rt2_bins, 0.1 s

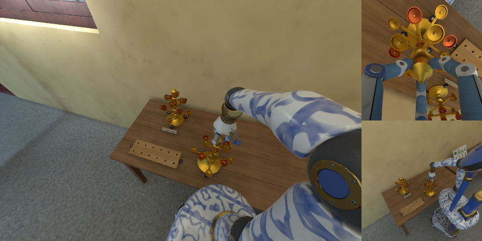R 375 163 299, 0 0 -100, -21 98 0, 31, tips 0 -25 146, 21 10 145, -21 11 145. Base. Camera 8 185 828, 57 28 -77, 44 -90 0

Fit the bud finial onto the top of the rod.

0 129 128 128 128 128 84 226 128 128 128 128 128 128 128 128 128 128 128 128
